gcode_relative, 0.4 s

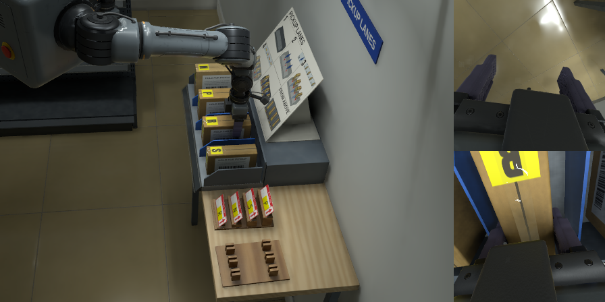R 505 -346 101, -3 2 -100, 69 73 -1, 62. L 537 315 154, 0 0 -100, 0 -100 0, 94. Base. Camera -671 -1137 1397, 58 40 -71, 62 -78 7

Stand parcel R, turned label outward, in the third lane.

T1 G91 G1 X2.7 Y0.8 Z-6.4 A0.0 B0.0 C0.0 S51.7
